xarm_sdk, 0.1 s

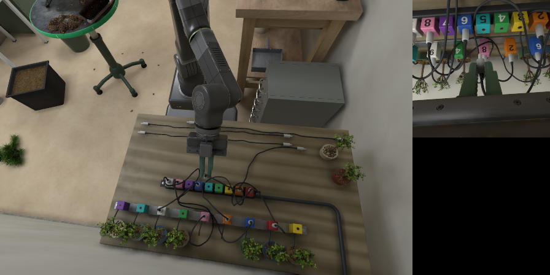R 632 162 130, 69 -1 -73, 0 100 -2, 10. Base. Camera 784 221 740, -40 -11 -91, -11 99 -7
arm.set_servo_cartesian([632.0, 161.9, 129.8, -178.1, 43.3, -178.4])
arm.set_gripper_position(79)
base.move(0.0, 0.0, 0.0)

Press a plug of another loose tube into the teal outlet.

arm.set_servo_cartesian([644.3, 167.9, 98.7, -179.8, 44.7, -180.6])
arm.set_gripper_position(0)
base.move(-0.1, 0.0, 0.0)
